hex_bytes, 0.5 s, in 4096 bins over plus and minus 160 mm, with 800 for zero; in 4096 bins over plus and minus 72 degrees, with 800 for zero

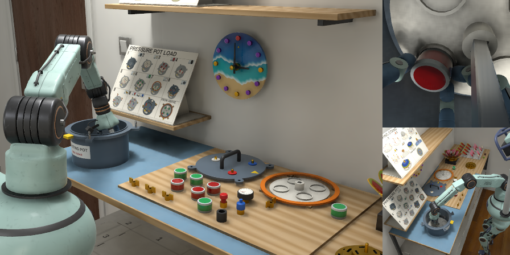R -306 620 1754, 22 97 2, -40 7 91, 34, tips 0 -47 147, 12 7 148, -11 7 148. Base. Camera 658, 0 29 96, 100 0 0

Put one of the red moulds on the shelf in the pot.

804805804800800800B2680075B80482981D8077CF81A810800800800
